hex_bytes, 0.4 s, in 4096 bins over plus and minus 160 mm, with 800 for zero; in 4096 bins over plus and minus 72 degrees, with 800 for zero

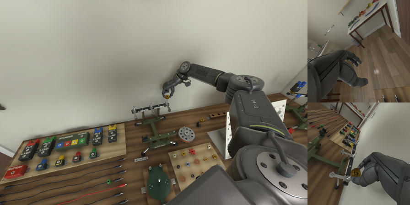R 87 470 557, -1 100 -4, -100 -1 -1, 12, tips 13 23 104, 13 57 105, 5 37 53, -8 36 47, -18 35 43. L -800 432 -72, 0 100 -1, 82 0 57, 44, tips 12 -11 105, 20 -67 105, 6 -68 105, -8 -34 55, -18 -33 50. Base. Head -30 43. Camera 1541, 0 69 73, 100 0 0

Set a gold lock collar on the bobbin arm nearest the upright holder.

8067FC81C80680B7F6FFF8008008008008008008008008008008008008008008007F87FF7FC800800800731800800800800800800800800800800800800800800800800800800800800
